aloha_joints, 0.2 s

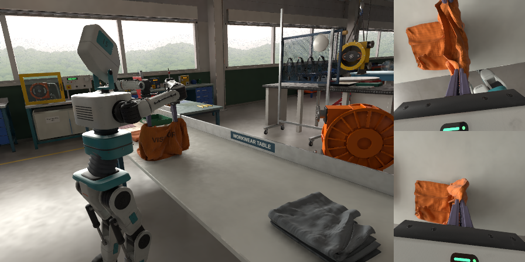R joints 102 11 -90 68 -84 96 -102, 546 -48 1057, 6 -2 -100, -36 -93 0, 3. L joints 109 18 -92 106 109 -89 66, 367 21 1056, 0 0 -100, -36 -93 0, 3. Torso joints 388. Base. Camera -678 -1255 1417, 74 62 -25, 63 -78 -5
[1.910, 0.321, -1.599, 1.854, 1.898, -1.556, 1.160, 0.03, 1.779, 0.195, -1.568, 1.182, -1.463, 1.671, -1.784, 0.03, 0.388, 0.000, 0.000, 0.000]

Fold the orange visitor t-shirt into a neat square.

[1.912, 0.366, -1.600, 1.887, 1.900, -1.560, 1.183, 0.04, 1.779, 0.129, -1.567, 1.122, -1.468, 1.671, -1.812, 0.00, 0.388, 0.000, 0.000, -0.032]
